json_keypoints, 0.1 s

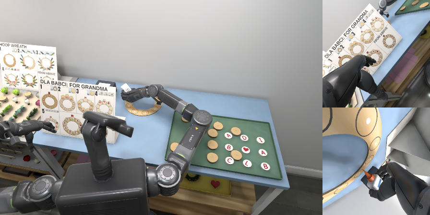R 705 -64 71, 87 42 -26, -49 80 -35, 38, tips 16 19 124, 20 72 125, 4 72 126, -13 71 121, -28 68 109. L 340 309 145, 3 -3 -100, -79 61 -4, 96, tips 15 12 123, 21 -106 124, 4 -106 125, -13 -107 122, -28 -104 102. Base. Camera -246 -168 880, 70 -7 -71, -11 -99 -1
{"right": {"points": [600.7, -114.4, 101.8, 719.1, -86.6, 81.2, 690.8, -40.6, 61.0], "thumb": [15.7, 19.2, 124.5], "index": [20.5, 71.8, 125.4], "middle": [3.9, 72.0, 125.5], "ring": [-12.8, 71.4, 121.1], "little": [-27.7, 68.0, 109.2]}, "left": {"points": [336.3, 313.0, 265.0, 293.8, 344.6, 142.7, 385.9, 274.3, 147.5], "thumb": [15.1, 12.0, 123.1], "index": [21.1, -105.7, 124.2], "middle": [4.0, -106.2, 125.3], "ring": [-12.5, -106.9, 121.5], "little": [-28.1, -104.4, 102.2]}, "base": [0.0, 0.0, 0.000]}

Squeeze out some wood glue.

{"right": {"points": [642.8, -119.7, 102.0, 757.8, -86.2, 79.2, 737.0, -52.0, 64.2], "thumb": [15.9, 31.2, 122.5], "index": [20.8, 65.1, 124.3], "middle": [4.1, 69.0, 124.6], "ring": [-12.7, 69.9, 120.7], "little": [-27.6, 67.9, 109.2]}, "left": {"points": [336.6, 313.0, 265.5, 294.1, 344.6, 143.2, 386.2, 274.3, 148.0]}}
